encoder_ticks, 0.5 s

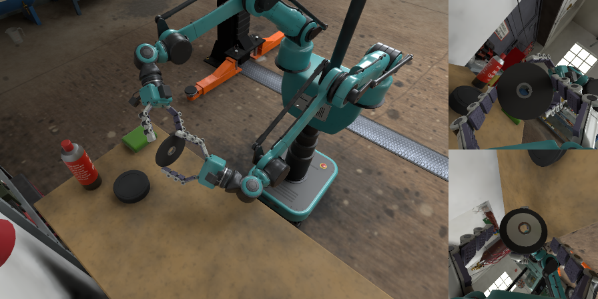R joints 12 55 102 55 75 53, 833 -145 201, 41 72 -55, -80 0 -60, 116. L joints -5 79 117 106 66 -42, 853 -119 186, 32 -91 24, -61 0 79, 110. Torso joints 262. Camera 1133 321 829, -48 -40 -78, -65 76 1
2188,2669,3206,2677,2906,2655,116,1992,2945,3381,3249,2803,1574,110,262

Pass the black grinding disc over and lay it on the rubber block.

2172,2709,3218,2683,2893,2665,116,1992,2944,3381,3249,2803,1574,101,262
